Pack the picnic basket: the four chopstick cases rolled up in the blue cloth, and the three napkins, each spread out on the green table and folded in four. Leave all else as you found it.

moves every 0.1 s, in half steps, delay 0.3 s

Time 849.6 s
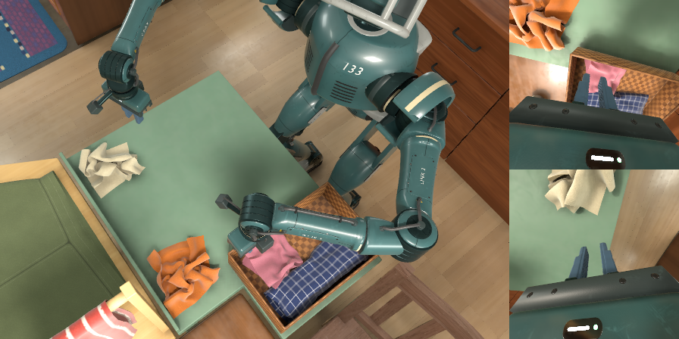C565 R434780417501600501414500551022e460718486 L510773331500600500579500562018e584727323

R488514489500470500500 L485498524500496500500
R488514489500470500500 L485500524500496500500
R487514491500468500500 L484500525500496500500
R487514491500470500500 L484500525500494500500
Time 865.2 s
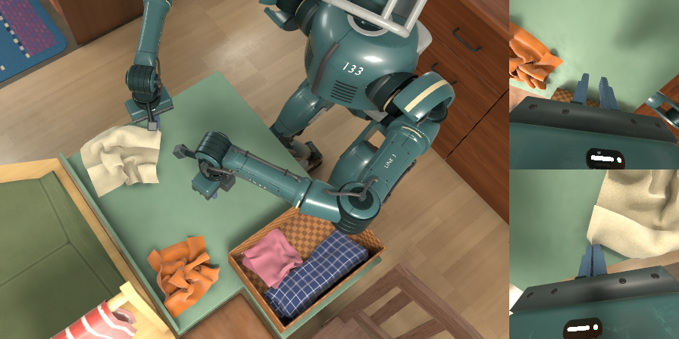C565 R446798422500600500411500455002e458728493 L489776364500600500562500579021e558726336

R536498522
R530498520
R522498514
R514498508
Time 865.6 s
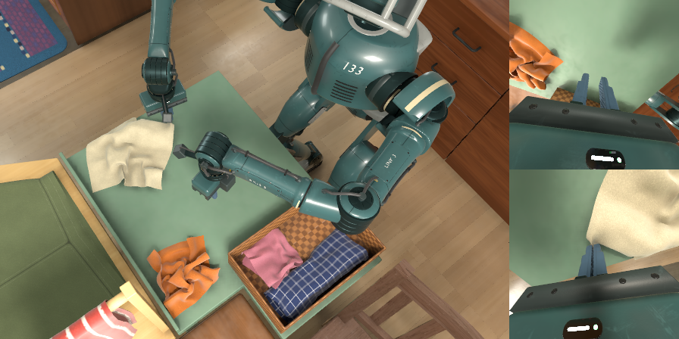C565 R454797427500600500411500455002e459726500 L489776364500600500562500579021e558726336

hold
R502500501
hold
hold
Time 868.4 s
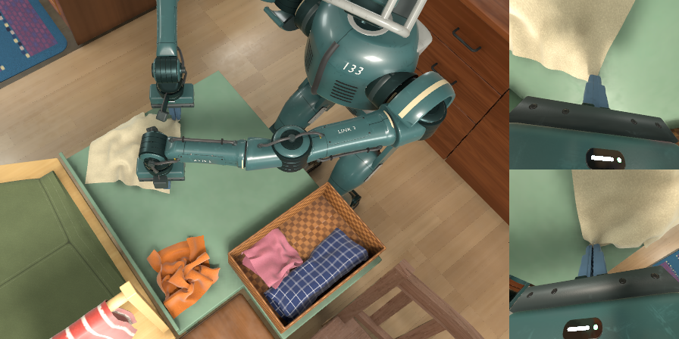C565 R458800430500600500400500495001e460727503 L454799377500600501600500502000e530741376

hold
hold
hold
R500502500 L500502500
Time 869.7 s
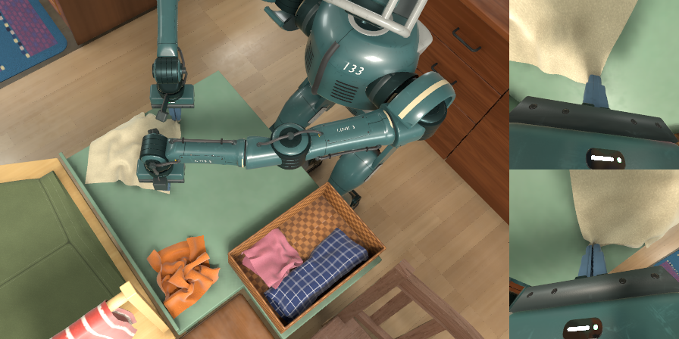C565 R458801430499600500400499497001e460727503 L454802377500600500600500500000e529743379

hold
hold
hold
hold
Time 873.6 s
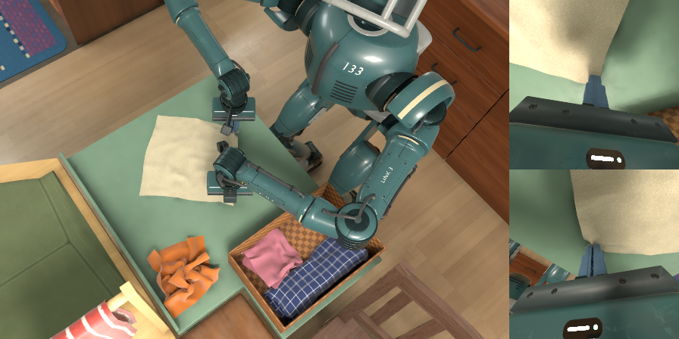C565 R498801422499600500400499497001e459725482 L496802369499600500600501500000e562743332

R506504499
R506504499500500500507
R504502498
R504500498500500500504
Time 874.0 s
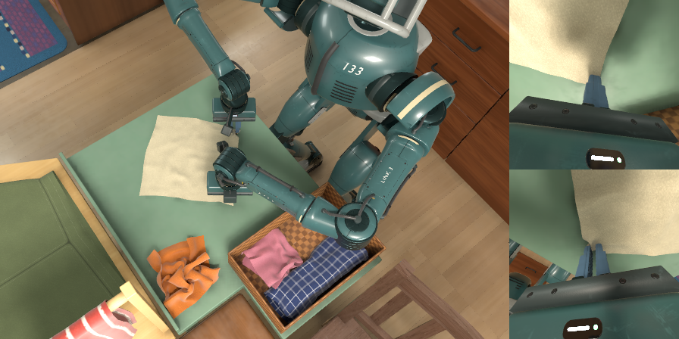C565 R498802422499600500400499496009e459725482 L496802369499600500600501500000e562744332

R506500499
R504502501500500500505
R504504501
R504504498
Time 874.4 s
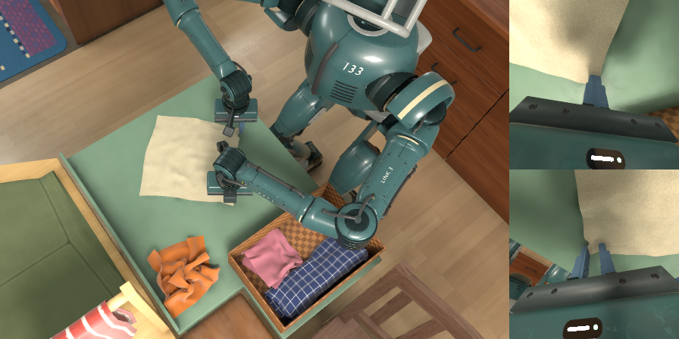C565 R499802422500600500400500497019e459726481 L496802369499600500600501500000e562743332

hold
R500502500
hold
hold
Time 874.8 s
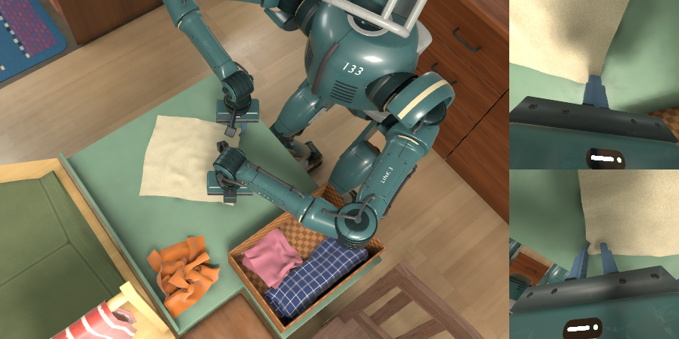C565 R500803422500600501400500497024e459726480 L496802369499600500600501500000e562743332

R500494500 L501500498
R500488500 L501492498
R500474497498500499500 L498478499501500498500
R497464498 L493466500
R483464503500502500500 L477466501500502497500
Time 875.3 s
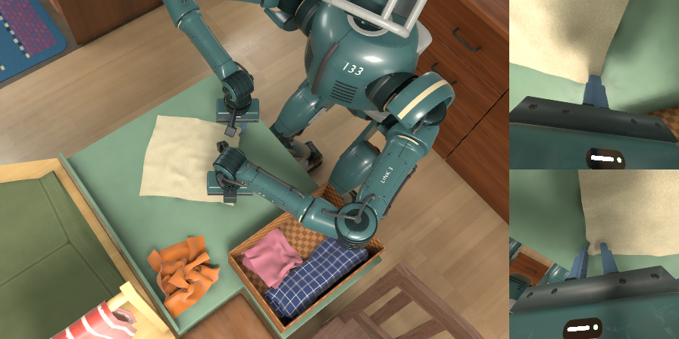C565 R500802422500600500400500497024e459726480 L496802369500600500600500500000e562743332

R468470506500506500500 L462470502498504499510
R457480511501508498500 L453478503500506500500
R452486512500510500500 L449484502500508500518
R449492512500510500500 L446492503500508500500
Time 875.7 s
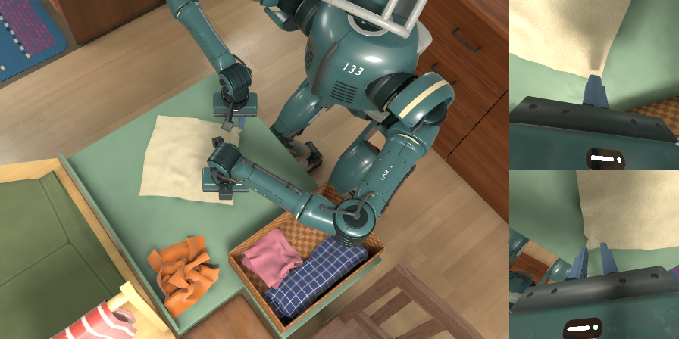C565 R498795422500600500400500498024e459723483 L493795369501600500600499499000e560741334

R448498514500510500500 L445498504500508500504
R448506514500508500500 L446508505499506502500
R449514512500508500500 L450514508499506502500
R455518511502508501500e500508520 L457518508
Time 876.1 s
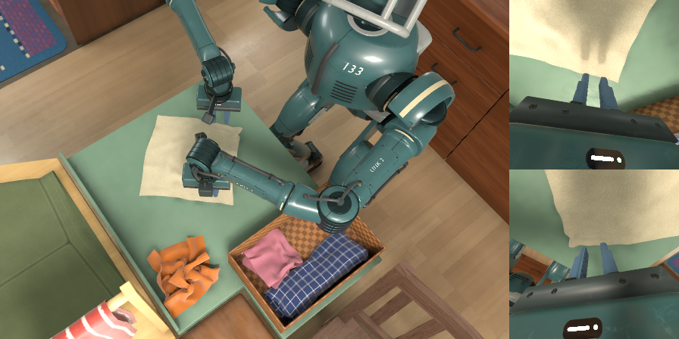C565 R487792424501600500400501505024e459723492 L482792370501600500600499494023e552739340

R461518509e501504513 L464518506500504500500
R474514505500504500500e501502508 L475516504
R485510504 L485510504500502503500
hold
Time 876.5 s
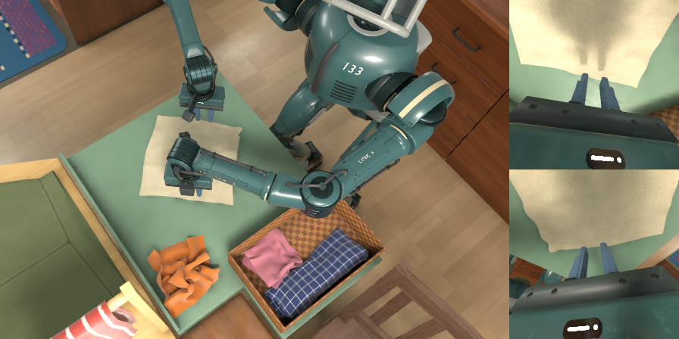C565 R477795427500600500401500511024e459725498 L472795371502600500599498490023e543740349

hold
R500500500
hold
R500502500 L500502500
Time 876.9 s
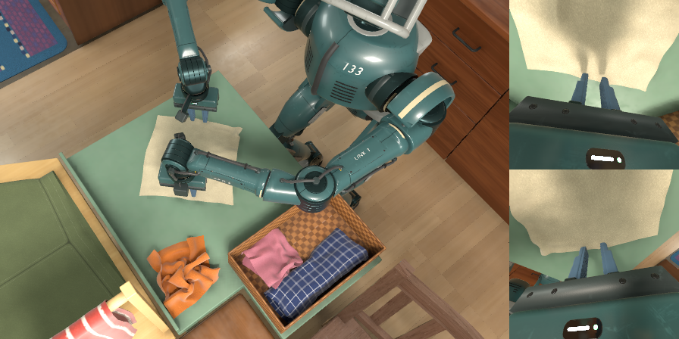C565 R474797427501600500401501512024e459725499 L469797371501600500599499488023e541742352

R500510500 L500510500
R499520502500502500500 L499520502
R499524502500504500500 L500524503500498500500
R500524503 L500524503
R500524503499504502500 L500522500
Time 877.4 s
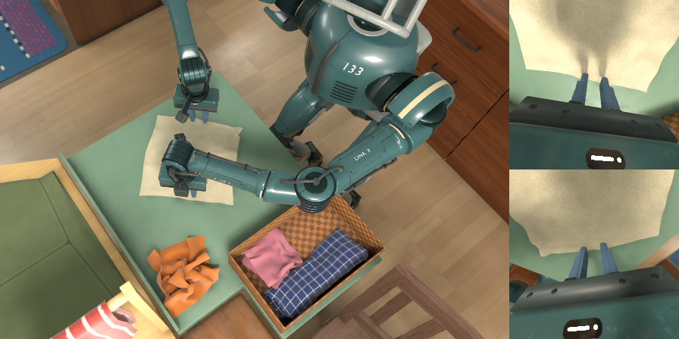C565 R474798427501600500401501512024e459726499 L469798371501600500599499488023e541742352

R499524502 L500522500
R499518502500502500497 L500520500
R499516502501500498496 L500516500500498497500
R499512502 L500514500
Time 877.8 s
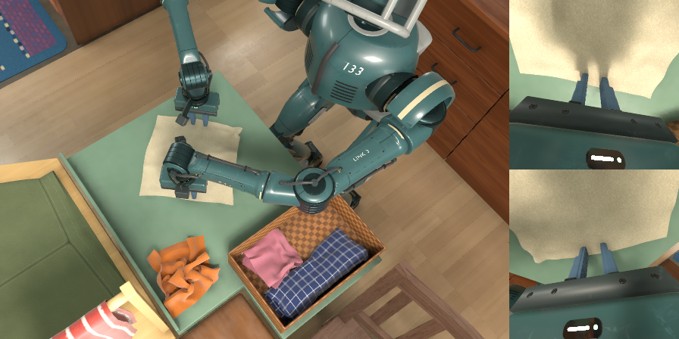C565 R474803428500600499401500515024e459728499 L469802372500600500599500489023e541744353

R499508502 L500512500
R500508500501500498503 L500510500
R500506500
L500508500
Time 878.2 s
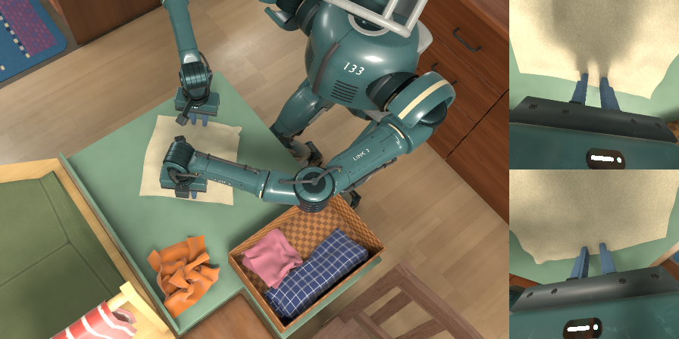C565 R474803428500600499401500515020e459728499 L469802372500600500600500490023e541745353

R499506502
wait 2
R499506502500500500496 L500508500500500500496
hold
L501508498501500498500
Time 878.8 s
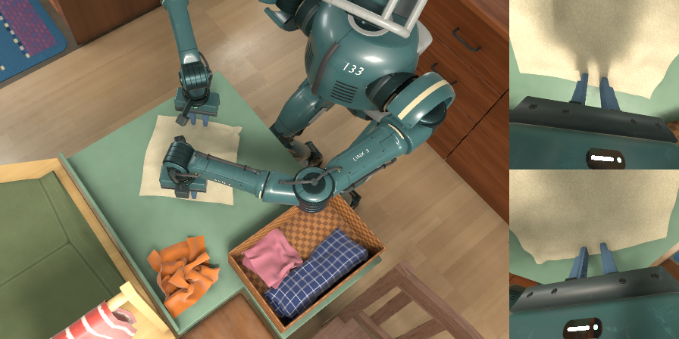C565 R474803428500600500401500515023e459728499 L469802372500600500600500490023e541745353

hold
R499506502501500498496 L501508498501500498496
hold
hold
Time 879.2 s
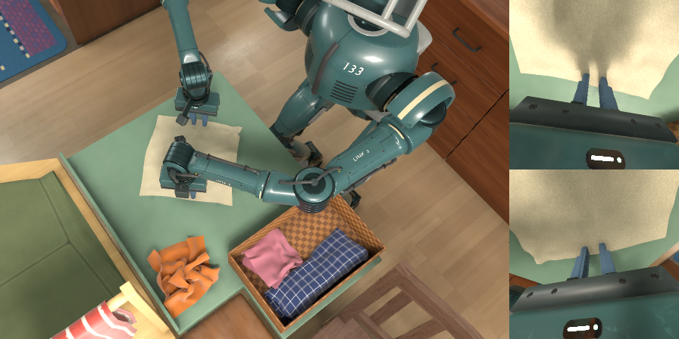C565 R474803428500600499401500515019e459728499 L468802372500600500600500490019e541745353

hold
R500506500500500500496 L501510498500500500496
hold
R502506501 L501508498
hold
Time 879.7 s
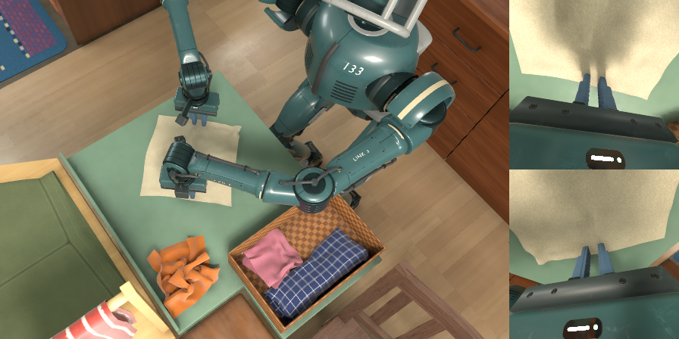C565 R474803428500600499401500515016e459728499 L468802372500600500599500490016e541745353

R502506501501500498497 L501508498500500497497
R500506503501500498497
R499506502501500498497
hold
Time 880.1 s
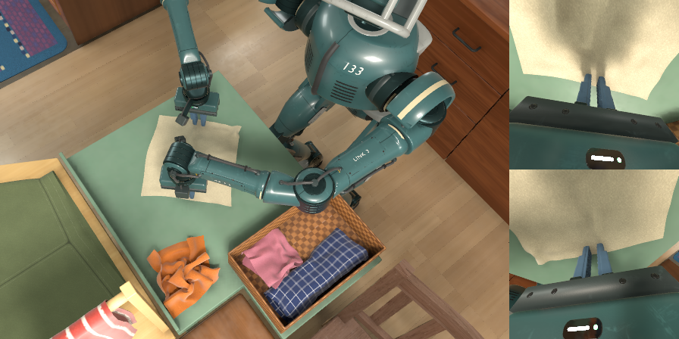C565 R474803428500600499401500515009e459728499 L469802372500600500599500490009e541745353

R502506501500500500504 L501508498500500500497
hold
L503508500501500498506
L501510498
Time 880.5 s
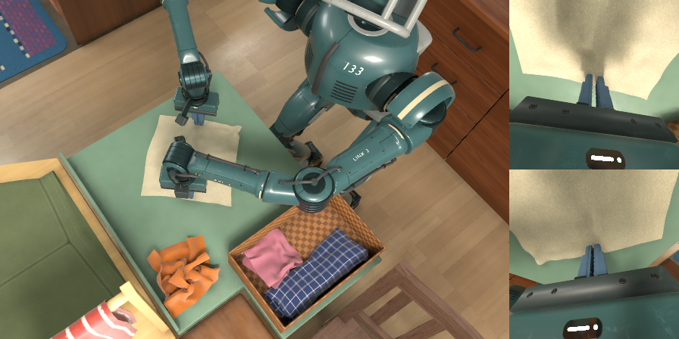C565 R474803428500600500401500515003e459728499 L468802372500600500599500490004e541745353

R500506500501500498495 L501510498501500498495
hold
L501508498
hold
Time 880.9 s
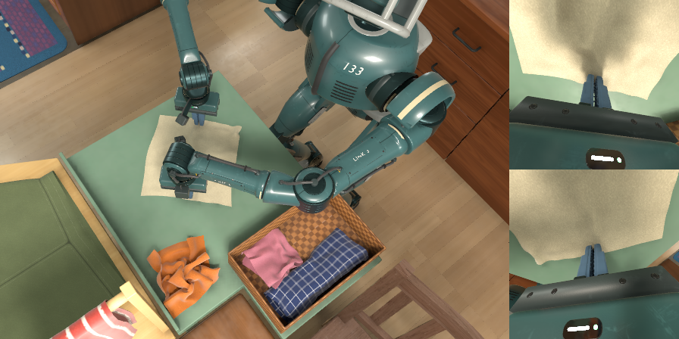C565 R474803428500600499401500515003e459728499 L469802372500600500599500490004e541745353

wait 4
R502506501 L501510498
hold
hold
hold
R500496500 L501500498498500499500
R500488500501502498521 L501490498498500499521
R500486500 L500488500
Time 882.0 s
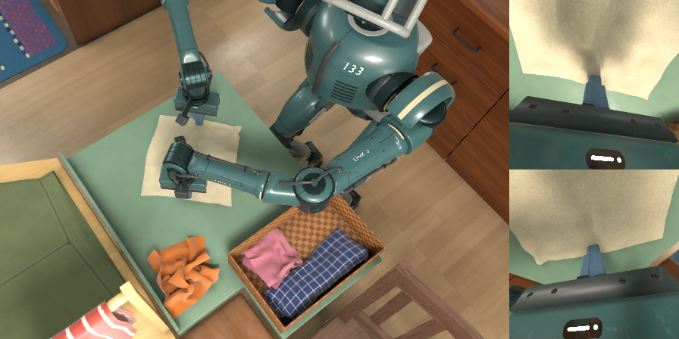C565 R474803428500600500401500515000e459728499 L468802372500600500599500490000e541745353

R500492500500500500540 L502490501500500500540
R500498500 L502496501500500500535
hold
hold
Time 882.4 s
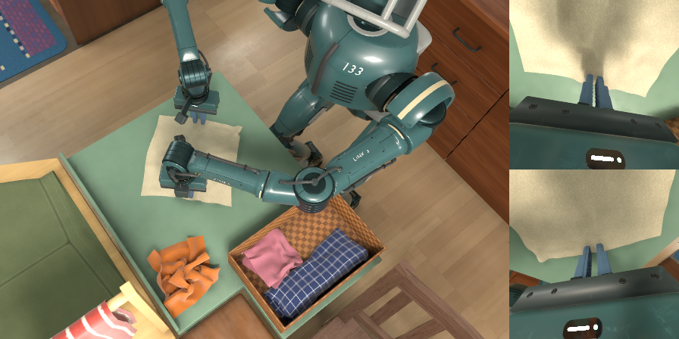C565 R474801428501600500401501516016e459728499 L469800372501600500599499490011e541744353

R499500502
hold
L500502500
R500504500 L500504500
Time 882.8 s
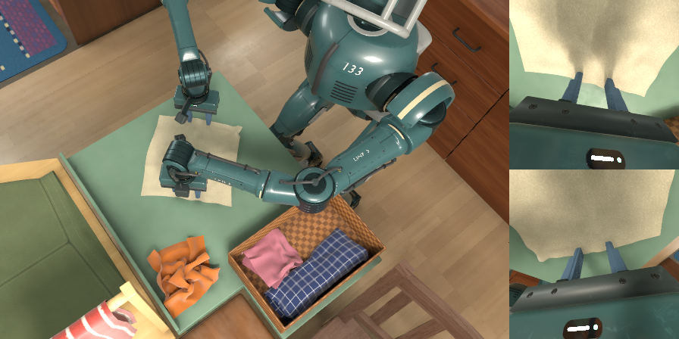C565 R474800428500600500401500516042e459727499 L469800372501600500599499490042e541744353

R500506500 L500506500
hold
hold
hold
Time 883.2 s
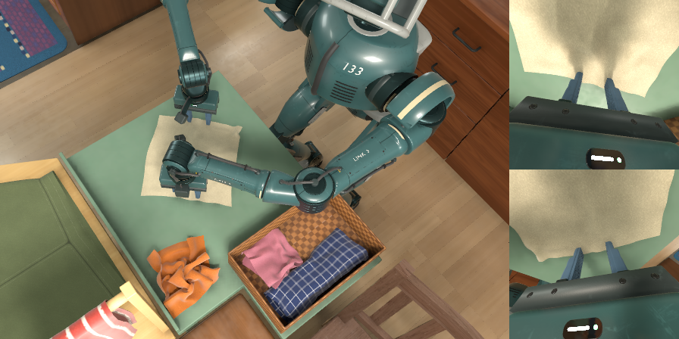C565 R474801428500600500401500516042e459728499 L469801372501600500599499490042e541744353

R500506500 L500504500
R501512498 L500512500
R503516500 L500518500
R500518500 L500518500
R500518500500500500500 L500520500
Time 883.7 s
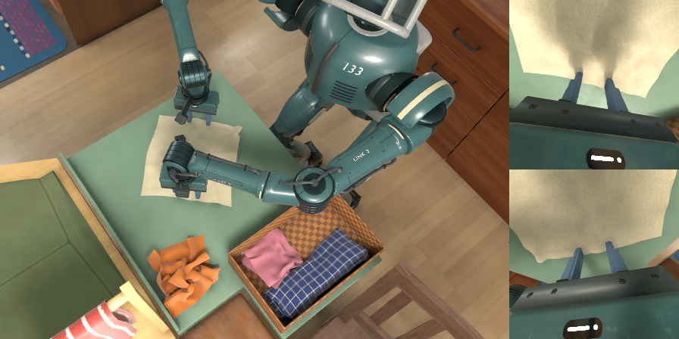C565 R474802428500600500401500516042e459728499 L469801372501600500599499490042e541744353

R500516500 L500518500501500498500
R500514500 L500516500
R500512500 L500514500
R500510500
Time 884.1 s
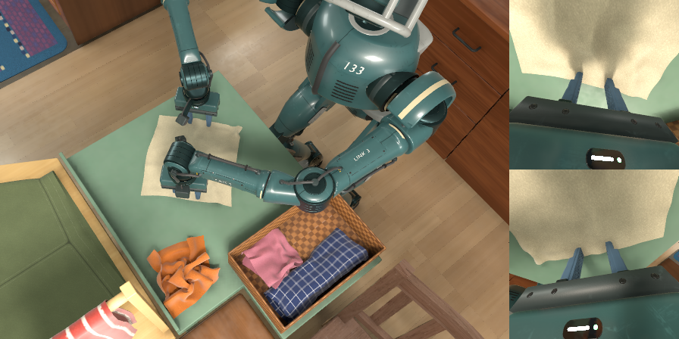C565 R474803428500600500401500516042e459729499 L469802372500600499599500490041e541745353

L500512500
R500508500
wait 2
R500508500500500500496 L500512500500500500497
hold
R499510502
L500510500501500498500
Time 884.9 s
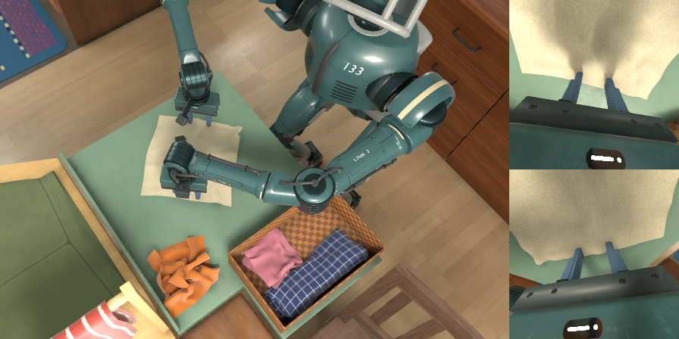C565 R474803428500600500401500516042e459729499 L469802372500600500599500490041e541745353

R499510502500500500497 L500512500501500498496
hold
R499508502501500498497
hold
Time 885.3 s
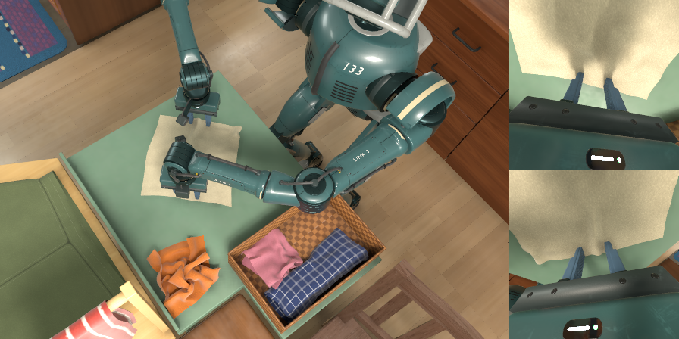C565 R474803428500600500401500516036e459729499 L469802372500600500599500490035e541745353

R499510502500500500497 L501512498500500500496
hold
hold
hold
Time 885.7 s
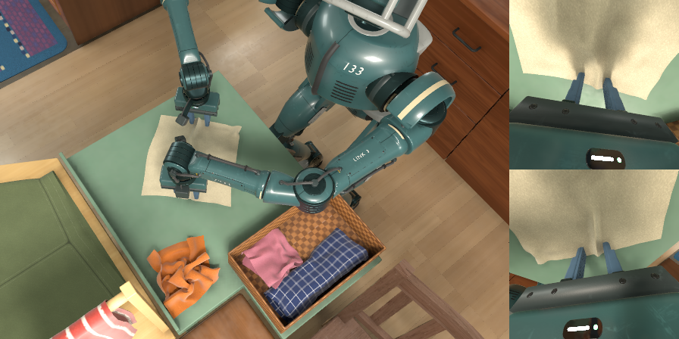C565 R474803428500600500401500516030e459729499 L469802372500600500599500490032e541745353

R499510502501500498497 L500512500501500498497
R499510502501500498508
hold
hold
R500510500500500500497 L501512498500500500496
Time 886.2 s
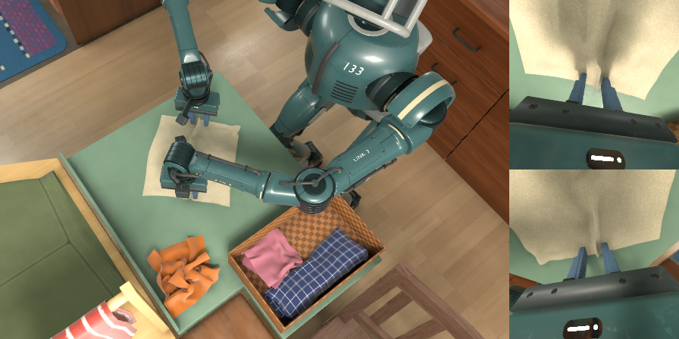C565 R474803428500600500401500516027e459729499 L469802372500600500599500490028e541745353

hold
hold
R499508502501500498497
L501512498501500498496
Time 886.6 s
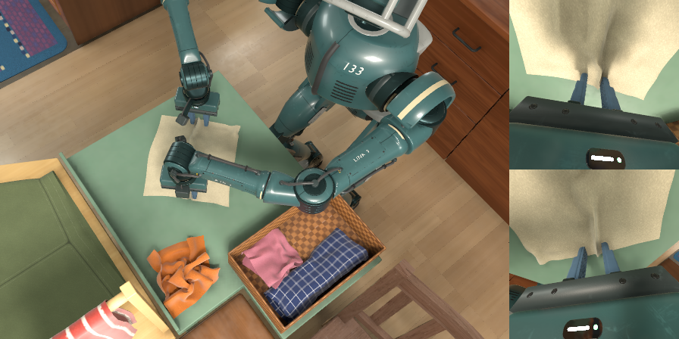C565 R474803428500600500401500516025e459729499 L469802372500600500599500490025e541745353

R499510502500500500497
hold
hold
R500510503501500498497 L500512500498500499497
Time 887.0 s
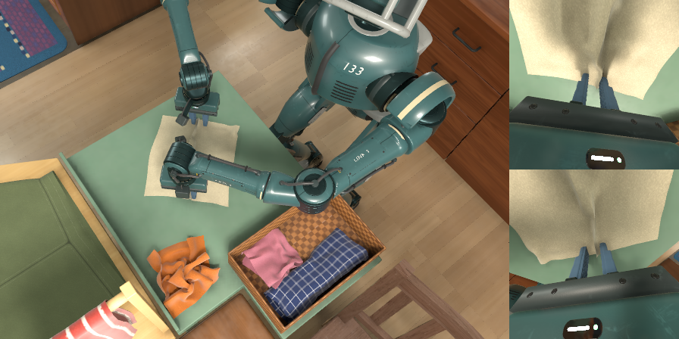C565 R474803428500600500401500515019e459729499 L469802372500600500599500490021e541745353

hold
L500512500501500498497
hold
R499510502501500498497 L501512498500500500497
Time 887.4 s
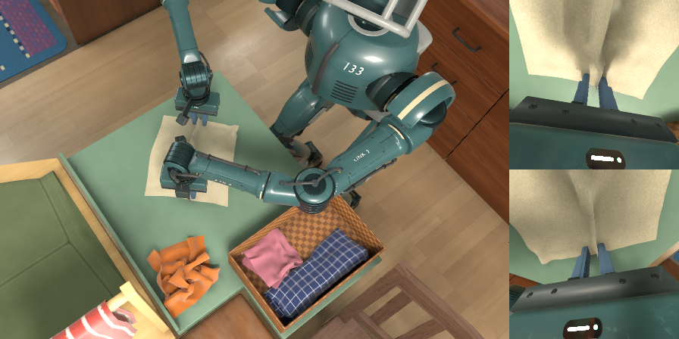C565 R474803428500600500401500515017e459729499 L469802372500600499599500490018e541745353

hold
hold
hold
R500510503502500501496 L501512498501500498497
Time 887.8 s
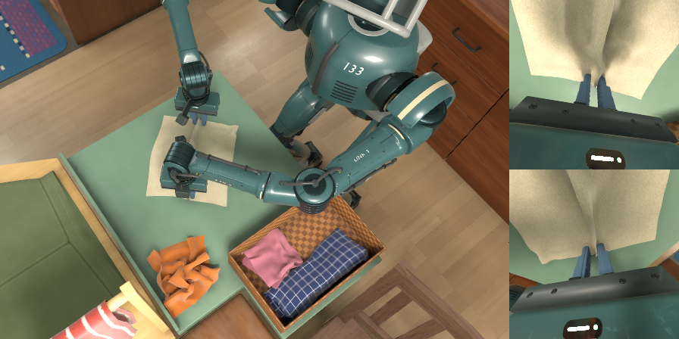C565 R474803428500600500401500515014e459729499 L469802372499600500599500490013e541745353

hold
hold
hold
R499510502501500498497 L500512500500500500497
R500510503501500498506
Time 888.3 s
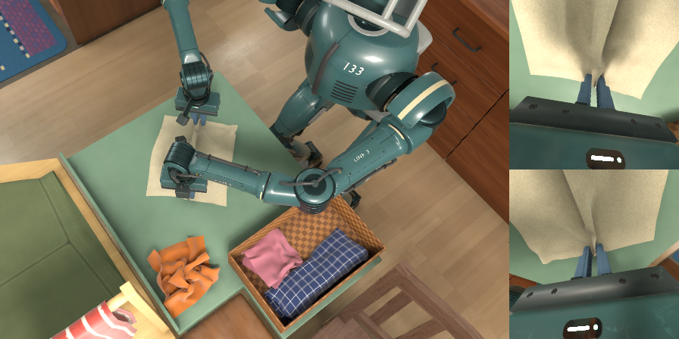C565 R474803428499600500401499515010e459729499 L469802372500600500599500490011e541745353

R499510502
hold
R499510502500500500497 L501512498500500497497
hold
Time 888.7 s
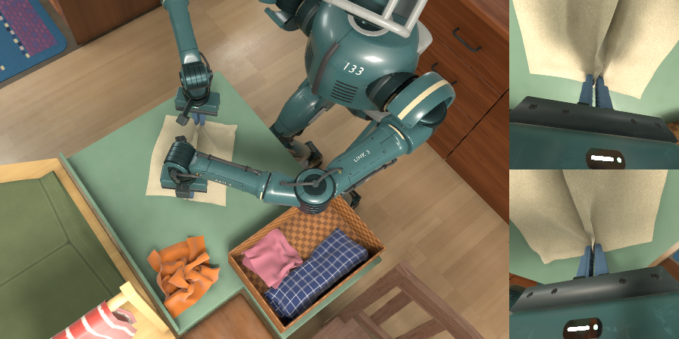C565 R474803428500600500401500515005e459729499 L469802372499600500599501490007e541745352

L500512497501500498505
R499510502501502498505
R499510502501502498495 L501512498500500500495
hold
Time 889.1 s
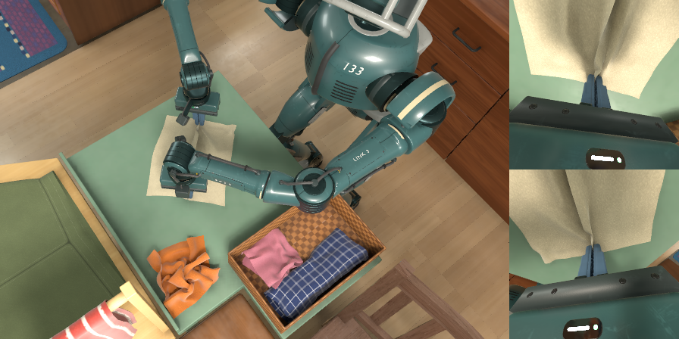C565 R474803428499600500401500515002e459729499 L469802372500600500599500490004e541745353

hold
hold
hold
hold
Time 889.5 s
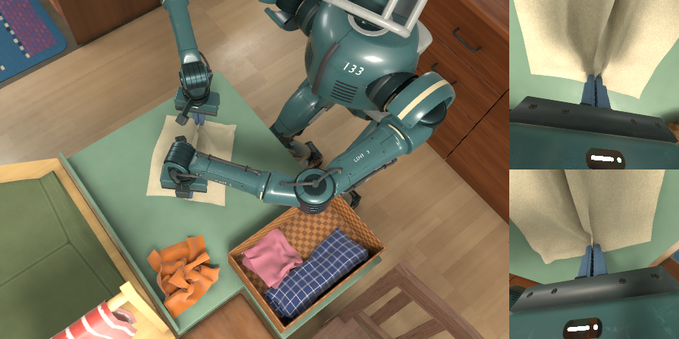C565 R474803428500600500401500516002e459729499 L469802372500600500599500490002e541745352

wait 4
R500506503500498500500 L500508497
R499498502 L500500497
R499484502501496498500 L500486497
R498468499501494498500 L501470498501498498500
R497458498500490500500 L501458498501496498500
R492454497500488500500 L500454497498494499500
R489452495500488500500 L501452496500494500500
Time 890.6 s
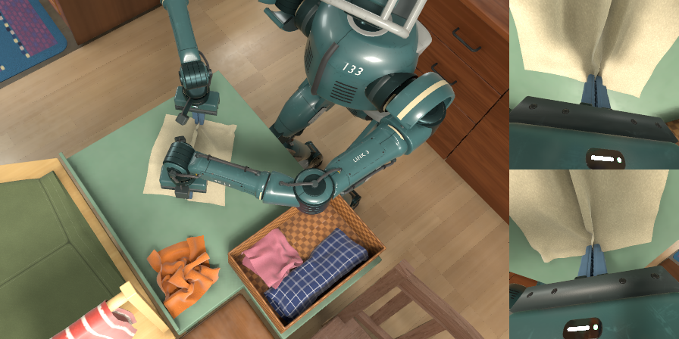C565 R474801428500600500401500514002e459728500 L469801371500600500599500490002e541745352

R488452493500488500500 L502454494500492500500
R483456490500488500500 L504456488500490500500
R478460486500486500500 L505460486500486500500
R475462484500484500500 L505462484500484500500
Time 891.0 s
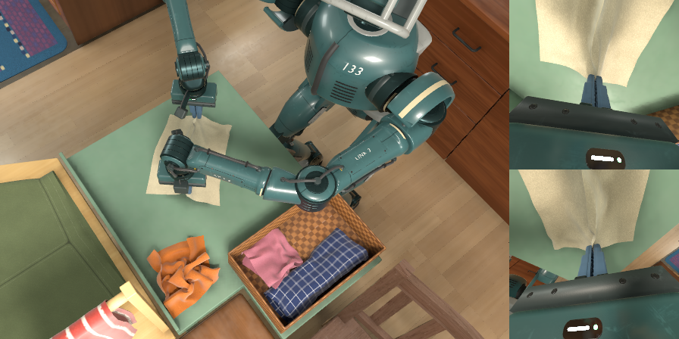C565 R473792427500600500400500507002e460725501 L469791371501600500600499493002e541740352

R471466482500484500500e502482484 L506466482500482497500e505476494
R468470479502482501500 L506468482500480497500
R467472478500478500500 L507472483500478500500
R465478477500476500500 L507478483500478500500
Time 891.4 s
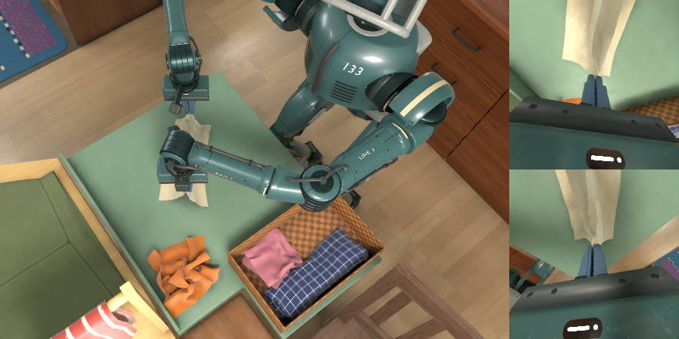C565 R468782425500600500400500496002e460722499 L470782368500600500600500503002e542736351

R462484474499476502500 L507482483500476500500
R461492472499476502500 L507490483500476500500
R460498470500476500500 L507496483500476500500
R460500470500476500500 L505500486498474499500
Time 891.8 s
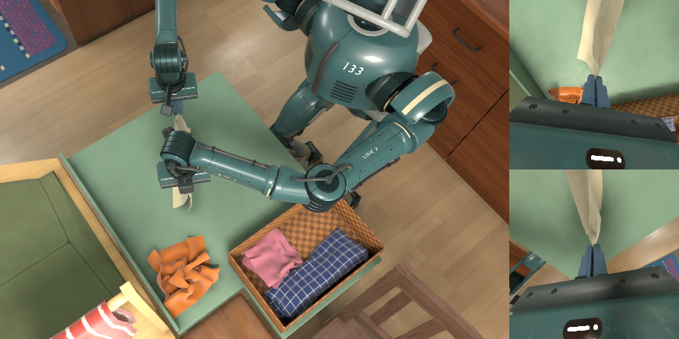C565 R461776420501600501402501480002e460719495 L472776365501600500598499519002e544732349

R461500472499476502500 L504502488498474499500
R461500472499474502500 L505502489500474500500
R461502472500474500500 L508500493500474500500
R466502472500476500500 L506502495500476500500
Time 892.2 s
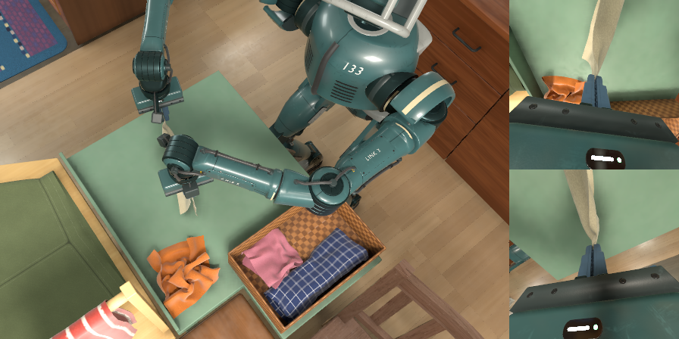C565 R454775414501600501406501465002e460720488 L473774361501600500594499535002e545731347

R471502476499480502500 L504502498500480500500
R480502483499484502500 L504502498500486500500
R487502491500490500500 L503500500500492500500
L502500501500496500500
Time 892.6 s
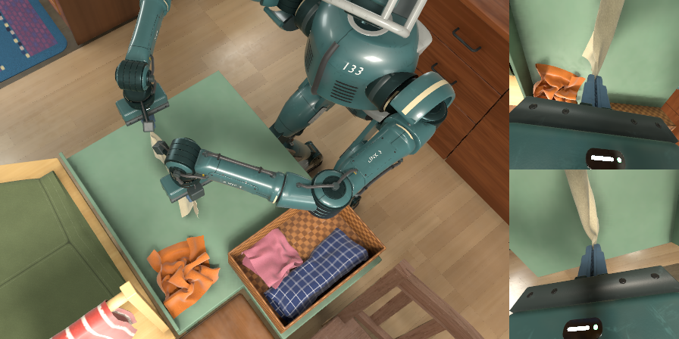C565 R445775407501600500416501446002e460721480 L474774359501600500584499554002e547732345

R498500499
L500500500
hold
hold
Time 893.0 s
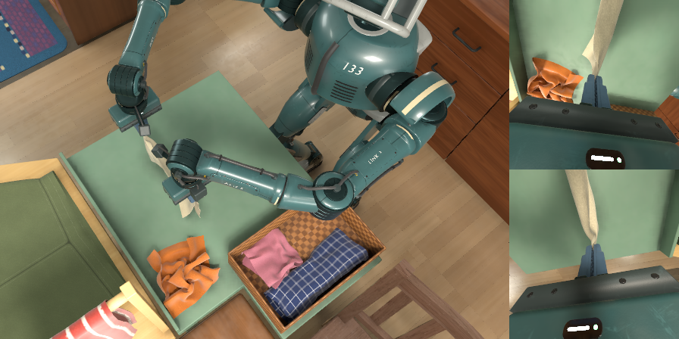C565 R442775404501600500420501439002e460722477 L475775359501600500580499560002e547732345

hold
hold
hold
R503502502 L503502502
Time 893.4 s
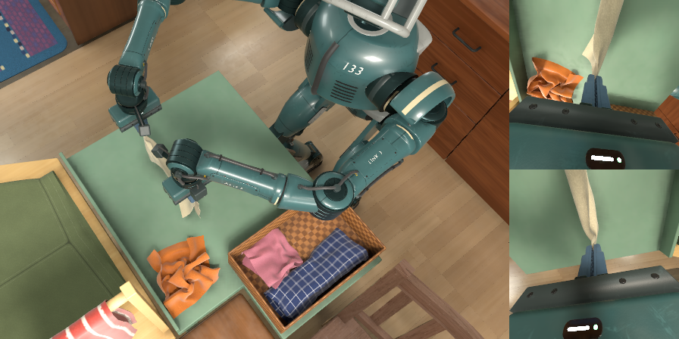C565 R441775404500600500420500440002e460722477 L475775359501600500580499560002e547732345

R506504505499500502500 L506504505499500502500e505496494
R511510508498500503500 L511510508e514498488
R516514512498500503500e499494522 L518512513498500503500
R521516515496500505500e499492529 L524516515496500505500
